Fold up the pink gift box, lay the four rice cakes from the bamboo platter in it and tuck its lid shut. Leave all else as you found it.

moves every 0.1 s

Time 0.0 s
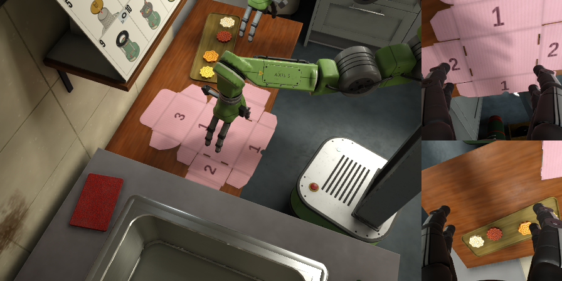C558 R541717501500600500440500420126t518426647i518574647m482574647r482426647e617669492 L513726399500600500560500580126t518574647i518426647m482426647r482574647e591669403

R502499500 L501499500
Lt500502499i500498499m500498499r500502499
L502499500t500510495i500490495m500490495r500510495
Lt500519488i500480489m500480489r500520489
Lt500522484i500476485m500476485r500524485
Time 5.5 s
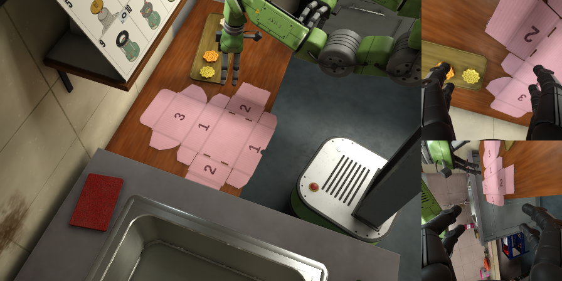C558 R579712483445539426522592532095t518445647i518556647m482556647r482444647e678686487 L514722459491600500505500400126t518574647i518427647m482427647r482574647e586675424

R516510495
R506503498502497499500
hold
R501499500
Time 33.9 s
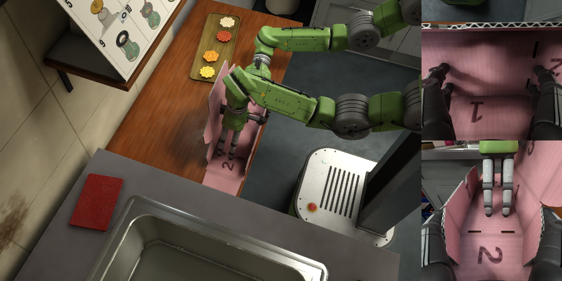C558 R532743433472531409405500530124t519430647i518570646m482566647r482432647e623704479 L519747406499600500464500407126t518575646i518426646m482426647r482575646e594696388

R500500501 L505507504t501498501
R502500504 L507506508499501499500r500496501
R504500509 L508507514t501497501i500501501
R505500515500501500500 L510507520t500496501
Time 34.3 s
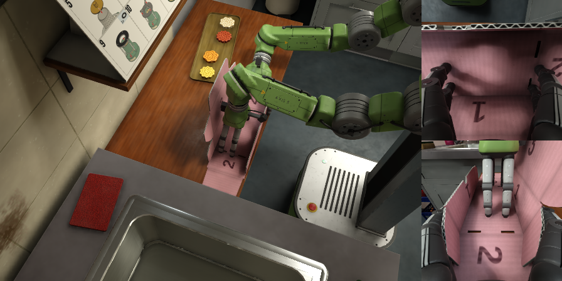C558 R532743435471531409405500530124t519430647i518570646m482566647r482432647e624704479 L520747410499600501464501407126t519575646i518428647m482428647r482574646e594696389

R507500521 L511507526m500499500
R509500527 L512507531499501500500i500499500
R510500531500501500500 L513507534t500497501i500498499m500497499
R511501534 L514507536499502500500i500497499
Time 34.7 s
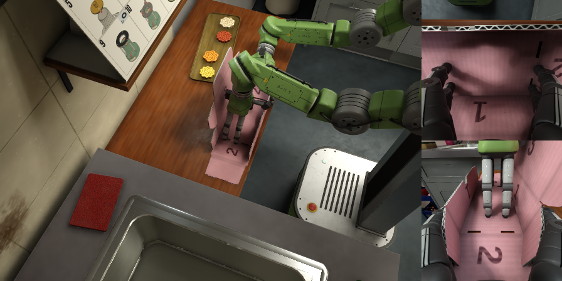C558 R536743447470531410405500531124t519430647i518570646m482566647r482432647e626705482 L524747422500600501463501407126t519574646i518429647m482428648r482574646e595695392

R512501536500501500500 L514507539m500497499
R512501538 L515507540i500496500m500497499
R513501539500501500500 L515507541499501500500t499497502i500497500r500497502
R513501540 L514507541499502500500i500497499
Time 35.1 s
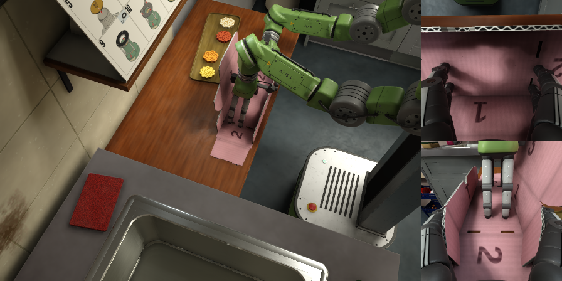C558 R541743463469530410406500533124t519430648i518570646m482566647r482431647e628705487 L528747438499600500461500408126t518574647i518426647m482426647r482574647e595694398

R513501539500501500500 L514507539m500498499
R512501537 L514507537r500498501
R512501534501501500500 L513507534500501499500m500498499
R511501531 L512507531500502499500
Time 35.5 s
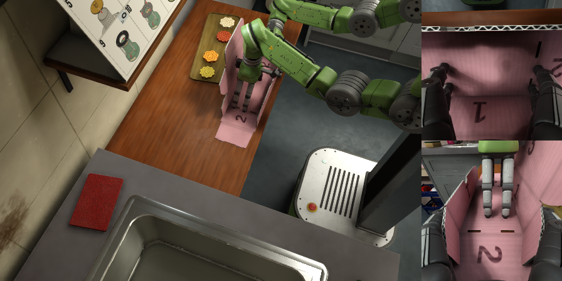C558 R546743478467531411406500534124t519430648i518570646m482565647r482431647e628703493 L533747453500600500460500408126t518574647i518426647m482425646r482573647e593692405

R509501527500501500500 L511507527t500498500
R508501523 L510507522
R505501516 L507507514t500499500i500499499r500499500
L505507506
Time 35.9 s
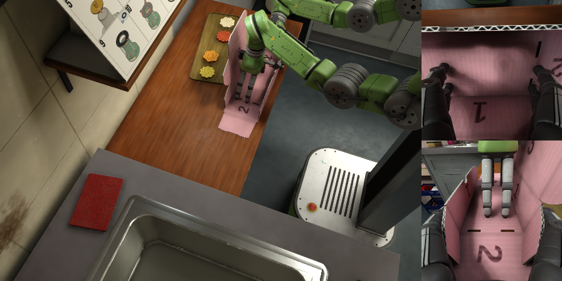C558 R548743486467530411406500535123t519430648i518570646m482565647r482431647e628702498 L535747461499600500459500409126t518574646i518425646m482425646r482573647e593690410

R501500502
Lm500500499
hold
L502504497500500499500t500502499i500496498m500496498r500503499
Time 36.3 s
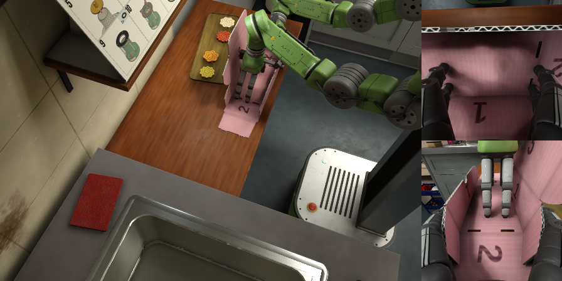C558 R548743486467530411406500535123t519430648i518570646m482565647r482431647e628702498 L535747461499600500459500409126t518574646i518425646m482425645r482574647e593690410

L500497489503498498500t500508494i500489493m500490494r500510494
L497488479506495497500t500516490i500482488m500483489r500517489
L494481471509492496500t500514491i500487491m500488492r500517488e502502478
L492479463512491494500t500507495i500495496m500494496r500508494e501502474
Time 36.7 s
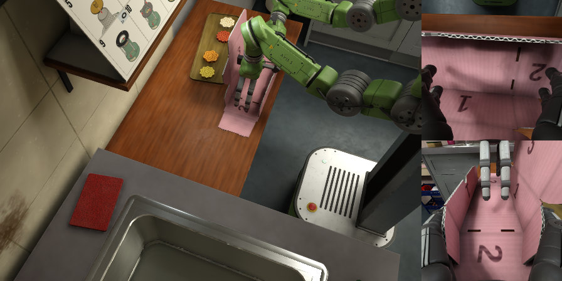C558 R548743487467530411406500535123t519430648i518570646m482565647r482432647e628702498 L534742453504599510467511406126t518589637i518410636m482410636r482590636e594691404

L491478450517489490500t500501499m500499500r500501499
L490477442522488487500t500499501i500501502m500501501
L490480443523486485500i500501501
L490485450522484485500
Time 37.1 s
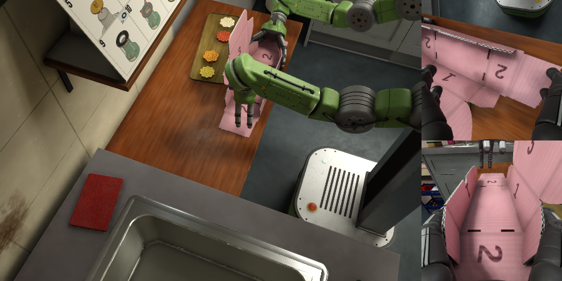C558 R548743487467530411406500535123t519430648i518570646m482565647r482432647e628701498 L530733431516589542491544411126t518589637i518411637m482411637r482589636e595689389

L491494463518481483500
L494502474514479480500
L495505480511477475500
L497507483509475470500
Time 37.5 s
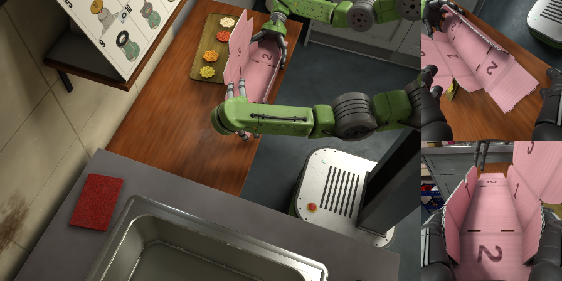C558 R548743487467530411406500535123t519430648i518570646m482565647r482432647e628701498 L527733420524571566535557426126t518589637i518411637m482411637r482589637e590686381

L498508486507474467500
L500508489504475466500
L501509494501477467500
L501511502499479468500e489500495
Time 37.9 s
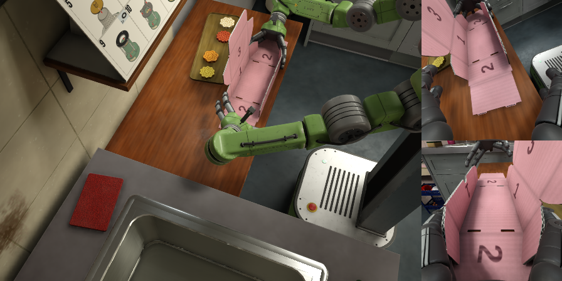C558 R548743487467531411406500535123t519430648i518570646m482565647r482432647e628701498 L527736417529553579581531450126t518589637i518411637m482411637r482589637e583682376

Re500501500 L500515513498481469500e490509500
Re499499500 L500517521498484472500e491514504
Re499497501 L504513525501491481500e495514507
L509508527506497489500
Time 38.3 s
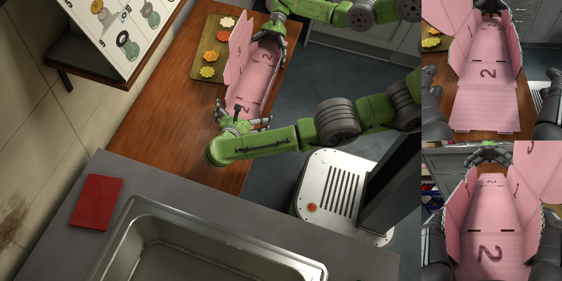C558 R548743487467531411406500535123t519430648i518570646m482565647r482432647e628701498 L527742426531542585594499466126t518589637i518411637m482411637r482589637e580687377

L512505528510499495500
L511504526510499498500
L507502515506500499500
hold
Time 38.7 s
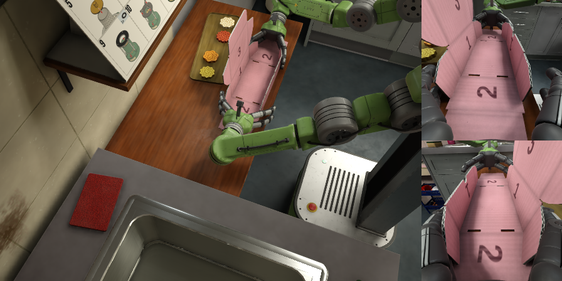C558 R548743487467530411406500535123t519430648i518570646m482565647r482432647e628701498 L531743435533531589594499466126t518589637i518411637m482411637r482589637e580690380

hold
L497498501501501501500
Re499499501 L494497503501503501500e487499502
L495498503e489500502
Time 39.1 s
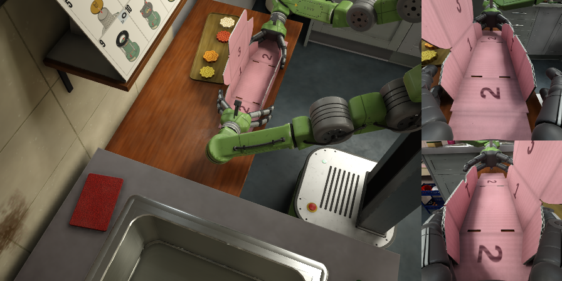C558 R548744487467530411406500535123t519430648i518570646m482565647r482432647e628701498 L529743435535531589593500463126t518589637i518411637m482411637r482589637e577689380

L499499501
hold
hold
Lm500504504r500496504
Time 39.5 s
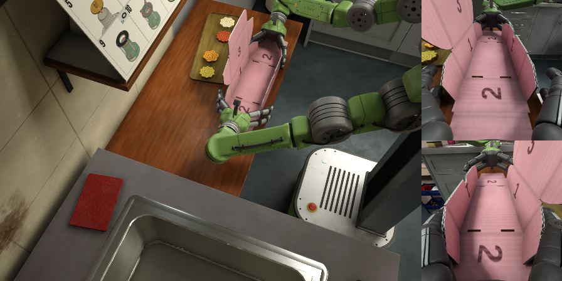C558 R548743487467530411406500535123t519430648i518570646m482565647r482432647e628701498 L529743435535531589593500463126t518589637i518411637m482411637r482589637e576689381

Lm500513507r500487507
Lm500513507r500487507
Lm500514506r500487506
Lm500514505r500486505
